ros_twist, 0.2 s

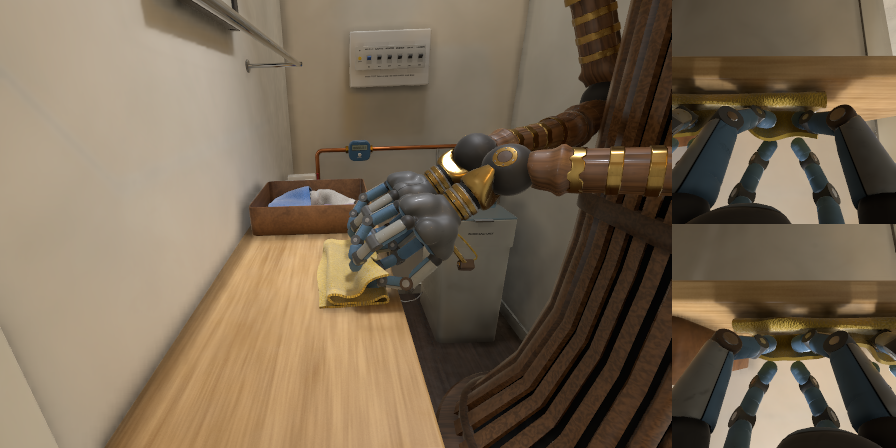R 501 -46 912, 81 0 -59, 41 71 57, 35, tips 0 -28 179, 27 0 179, 0 27 179, -27 0 179. L 501 98 911, 81 0 -59, -42 70 -57, 36, tips 0 28 179, 28 0 179, 0 -27 179, -28 0 178. Base. Camera 534 632 1202, 3 -93 -36, -100 -2 -3

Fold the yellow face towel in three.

right_twist: {linear: {x: -0.013, y: 0.002, z: 0.012}, angular: {x: 0.00, y: 0.00, z: 0.00}}
right_gripper: {position: 0.043}
right_thumb: {thumb_x: 0.000, thumb_y: -0.013, thumb_z: 0.000}
right_index: {index_x: 0.013, index_y: 0.000, index_z: 0.000}
right_middle: {middle_x: 0.000, middle_y: 0.012, middle_z: 0.000}
right_ring: {ring_x: -0.014, ring_y: 0.000, ring_z: 0.000}
left_twist: {linear: {x: -0.014, y: 0.003, z: 0.015}, angular: {x: 0.00, y: 0.00, z: 0.00}}
left_gripper: {position: 0.043}
left_thumb: {thumb_x: 0.000, thumb_y: 0.014, thumb_z: 0.000}
left_index: {index_x: 0.012, index_y: 0.000, index_z: -0.001}
left_middle: {middle_x: 0.000, middle_y: -0.014, middle_z: 0.000}
left_ring: {ring_x: -0.017, ring_y: 0.001, ring_z: 0.000}
cmd_vel: {linear: {x: 0.000, y: 0.000}, angular: {z: 0.00}}
